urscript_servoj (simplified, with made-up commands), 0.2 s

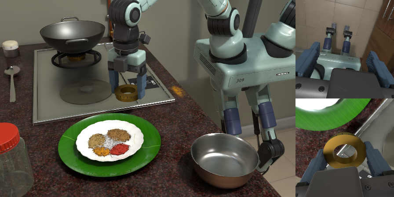R joints 50 23 -9 66 0 69 -17, 228 -636 72, 0 0 -100, -66 -75 0, 75. L joints -50 19 -4 76 -18 93 45, 296 -26 282, 0 0 -100, 0 -100 0, 94. Torso joints 291. Camera 979 -815 485, -83 26 -50, 30 95 0
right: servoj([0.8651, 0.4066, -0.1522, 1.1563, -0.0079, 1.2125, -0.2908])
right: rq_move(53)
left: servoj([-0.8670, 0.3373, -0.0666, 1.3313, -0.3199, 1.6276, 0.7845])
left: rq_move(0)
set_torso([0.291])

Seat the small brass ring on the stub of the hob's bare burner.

right: servoj([1.0115, 0.4238, -0.1844, 1.1107, 0.0726, 1.2332, -0.3609])
right: rq_move(80)
